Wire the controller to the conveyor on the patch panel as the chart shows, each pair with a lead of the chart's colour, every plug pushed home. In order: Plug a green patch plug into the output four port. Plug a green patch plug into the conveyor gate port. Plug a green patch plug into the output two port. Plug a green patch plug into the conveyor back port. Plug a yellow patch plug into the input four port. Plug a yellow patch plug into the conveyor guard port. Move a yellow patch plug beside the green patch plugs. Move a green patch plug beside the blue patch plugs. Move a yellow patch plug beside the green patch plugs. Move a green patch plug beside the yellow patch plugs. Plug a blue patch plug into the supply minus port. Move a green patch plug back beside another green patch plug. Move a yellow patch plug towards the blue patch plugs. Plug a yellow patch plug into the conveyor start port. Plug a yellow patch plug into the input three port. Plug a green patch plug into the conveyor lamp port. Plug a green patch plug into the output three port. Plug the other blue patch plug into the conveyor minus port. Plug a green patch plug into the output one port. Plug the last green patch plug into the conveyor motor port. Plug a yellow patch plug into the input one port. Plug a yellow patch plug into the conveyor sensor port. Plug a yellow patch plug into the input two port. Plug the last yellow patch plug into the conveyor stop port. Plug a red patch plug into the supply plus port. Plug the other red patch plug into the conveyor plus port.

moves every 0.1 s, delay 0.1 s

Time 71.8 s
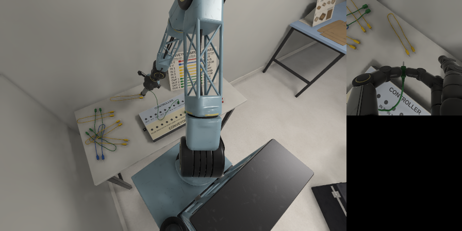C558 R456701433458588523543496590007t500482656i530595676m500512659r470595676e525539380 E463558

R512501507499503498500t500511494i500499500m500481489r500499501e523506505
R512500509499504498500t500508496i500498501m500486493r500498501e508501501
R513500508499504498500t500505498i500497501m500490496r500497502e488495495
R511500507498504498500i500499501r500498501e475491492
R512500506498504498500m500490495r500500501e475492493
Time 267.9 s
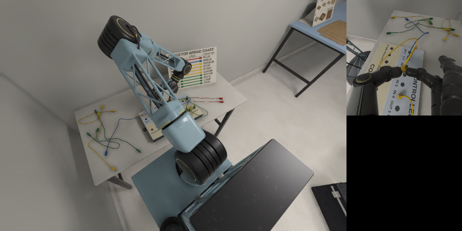C558 R482701404447569451433500574007t500483657i530595676m500513660r470594676e455577379 E463558

R517526516499501501500
R512543511499501501500
R505544505i500499500m500488494r500501500
R502534502t500509495m500485492
R501518500t500510494m500483491
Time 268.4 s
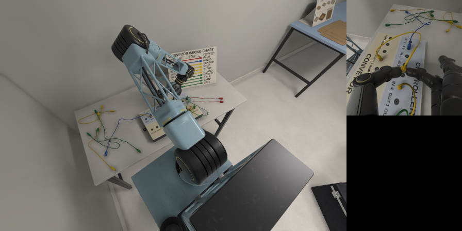C558 R488717410445567450433501575007t500483657i530595677m500513660r470594676e461592389 E463558

Rt500512493m500481489
R500500500t500513492m500479487
Rt500510494i500499500m500484491r500498501
R500500500501500500500t500507496i500498501m500490495r500497501
Ri500499500r500498501
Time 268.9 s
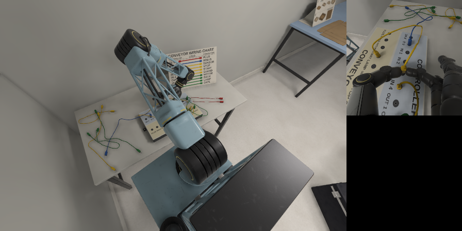C558 R488720410445568451434501575007t500483657i530593677m500513660r470594676e461593390 E463558

hold
Ri500501500m500489495r500501500
R500502499
R499504499
R499505499
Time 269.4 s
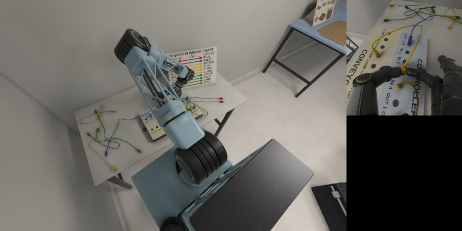C558 R488720410445568451433500575007t500483657i530594677m500513661r470594677e461593390 E463558

R499505500
R500505500
R500505500
R500504500
R500503500
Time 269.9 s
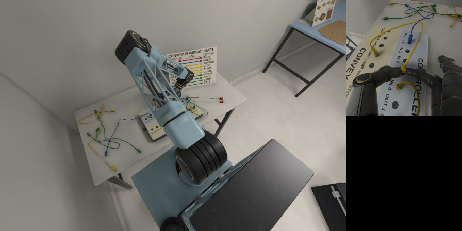C558 R487723410445568451433500575007t500483657i530594677m500513661r470594677e461595391 E463558

R500503500
R500503500
R500503500
R500502500
R500503499
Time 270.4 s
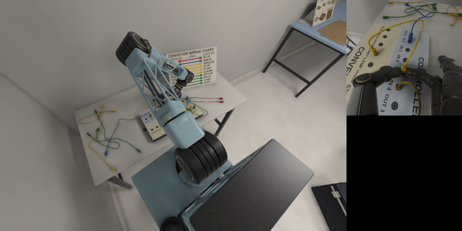C558 R487724410445568451433500575007t500483657i530594677m500513661r470594677e461596391 E463558

R500503499
R500503499i500501499m500488494r500501500
R500504500t500509495m500485492
R500505499t500510494m500483490
R500505499t500512494m500481489
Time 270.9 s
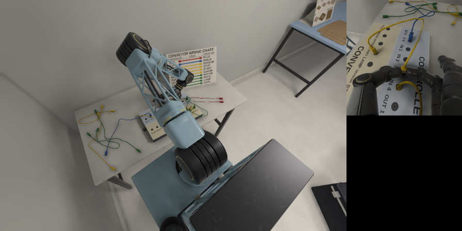C558 R488726410445568451434500575007t500483657i530594676m500513660r470595677e462597391 E463558

R500499500t500513492m500478487
hold
R499499500
Rt500514492
hold
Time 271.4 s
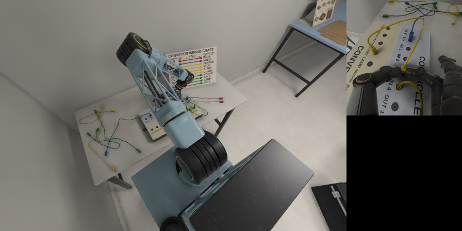C558 R488726409445568451434500575006t500483657i530595676m500512660r470595677e461597391 E463558

hold
R499502500t500514491
R499505499
R499508499m500478487
R498510499
R498511499
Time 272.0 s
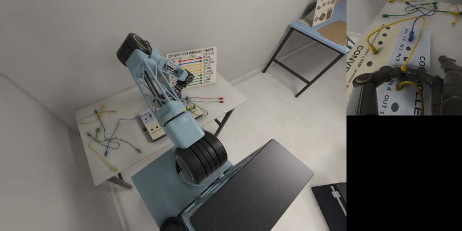C558 R488727410445568451434500575006t500483657i530595676m500512660r470595677e462598392 E463558

R498510499
R498509499t500514493m500477486
hold
hold
hold
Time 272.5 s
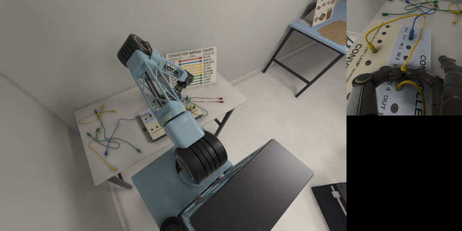C558 R487728410445568452433500575007t500482656i530595676m500512659r470595677e462599392 E463558

R498503499t500507497m500488494
R498499499t500501500m500499500
R498499499t500499500m500500501
Rm500501500
R499500499t500499499
Rm500501499
Rt500496500i500502499m500505500r500502499
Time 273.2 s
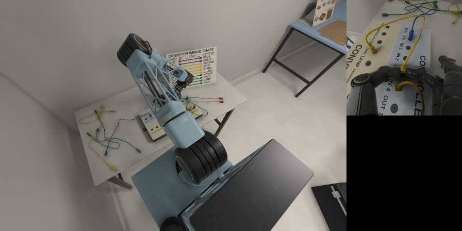C558 R487728409445568451434500575011t500480657i530595676m500514659r470595677e462598392 E463558

Rt500495501i500515492m500508500r500515491
Rt500494501i500517491r500517491
R501498500t500498501i500516490m500502500r500516490
R505488504t500498501i500515489m500502501r500516489
R508475507t500500501i500513490r500511491
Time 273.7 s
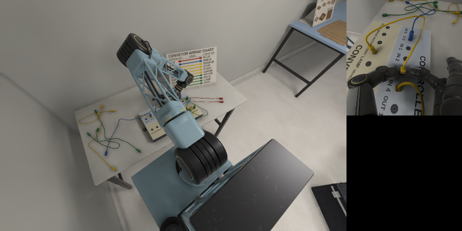C558 R488726410445568451433500575023t500475657i530614665m500520660r470613667e462597392 E463558

R509458504500497500500t500501500i500509493r500512490
R504448496500492500500i500505496m500501500
R491454481500484501500t500501500i500503498
R478469466500477501500
R471484459500473501500e460483462
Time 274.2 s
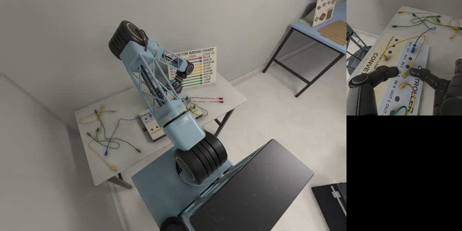C558 R486705404455568442420498560023t500475658i530625657m500522660r470623658e456581382 E463558

R469492458500472501500e459490461
R470498458500472501500
R470499459500472501500
R471500459500472501500
R471500460500472501500
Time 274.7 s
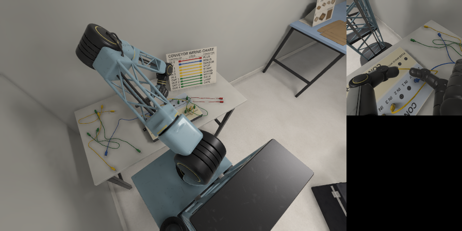C558 R472703382486569429401496515023t500476658i530625657m500522660r470624658e437575360 E463558

R472500460499472501500
R472500460499472501500
R473500461500472501500
R473500462500472501500
R474500462500473501500
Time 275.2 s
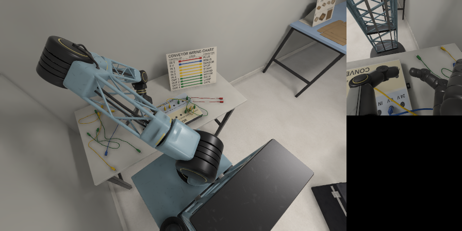C558 R459703362521569431406494465023t500476658i530625657m500522660r470624658e423570334 E463558

R475501463499473501500
R476504463499473501500
R475510463499473501500
R476522464499475501500
R478534466499477501500
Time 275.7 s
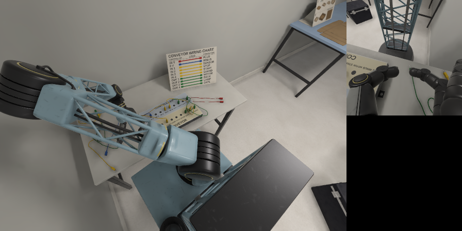C558 R447707343550569447433491426023t500476658i530625657m500522660r470624658e415570307 E463558

R483547474500483501500
R488555482500490501500
R495550491500496501500
R498538498
R500520500
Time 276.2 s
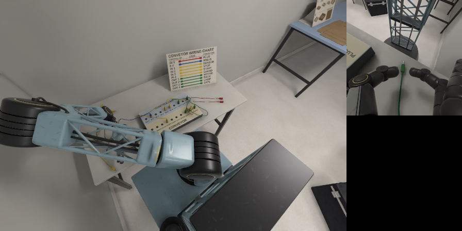C558 R442731334558568456448490415023t500476658i530625657m500522660r470624658e407588300 E463558

R501507500
hold
hold
hold
hold
hold
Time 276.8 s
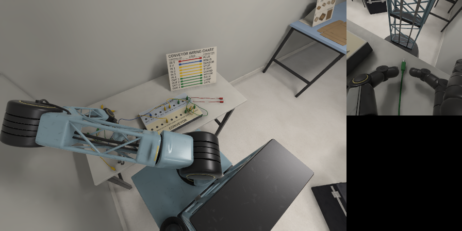C558 R441733334557569456447490416023t500476658i530625657m500522660r470624658e407589300 E463558

hold
R504504498500502500500
R508509495500503499500
R511511494500504499500
R510510494501504500500
R506509496
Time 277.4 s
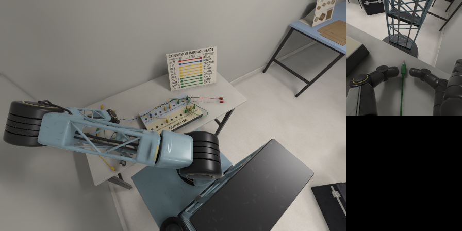C558 R445737332556569453443491418023t500476658i530625657m500522660r470624658e406592302 E463558

R502508498
R500507500
R500505500t500502500m500498500
R500505500t500505500m500495500
R499505500m500495500
